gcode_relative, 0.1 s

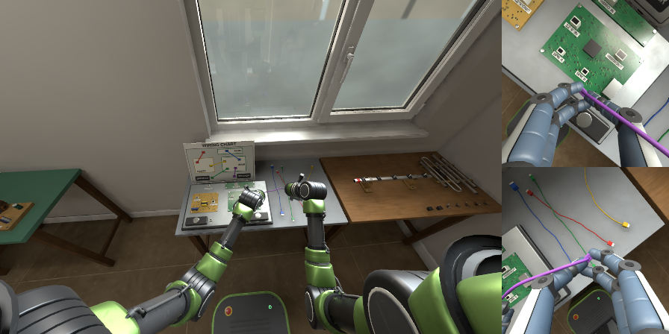R 552 -262 944, 33 -28 -90, -54 -84 7, 0, tips 0 -5 143, 12 13 148, -12 -2 142. L 568 -40 858, 28 21 -94, 58 -82 -1, 0, tips 0 6 142, 12 -11 148, -12 3 141. Base. Camera 112 -7 1668, 67 -5 -74, -7 -100 0

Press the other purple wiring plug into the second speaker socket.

T1 G91 G1 X0.2 Y14.8 Z-6.2 A0.5 B0.1 C0.3 S0.0
T2 G91 G1 X0.1 Y3.5 Z-0.3 A0.0 B-0.6 C0.9 S0.0
